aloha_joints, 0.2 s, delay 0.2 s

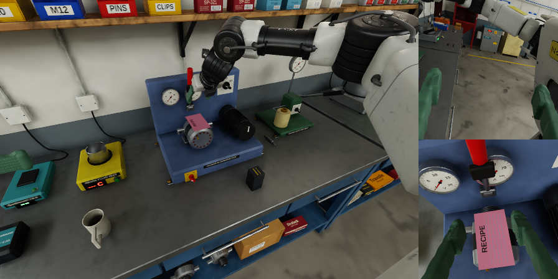R joints 122 32 -104 80 -56 -19 -45, 804 -278 250, 70 0 -71, 0 -100 0, 64. L joints 54 53 -10 125 -56 45 -100, 377 158 390, -17 -98 -8, -98 16 8, 124. Torso joints 549. Camera 140 -35 589, 72 -31 -62, -40 -92 0
[0.936, 0.932, -0.183, 2.174, -0.977, 0.794, -1.751, 1.00, 2.127, 0.559, -1.824, 1.388, -0.973, -0.330, -0.785, 0.51, 0.549]

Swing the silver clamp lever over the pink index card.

[0.937, 0.933, -0.182, 2.174, -0.977, 0.794, -1.751, 1.00, 2.119, 0.598, -1.829, 1.417, -0.751, -0.496, -0.886, 0.44, 0.549]
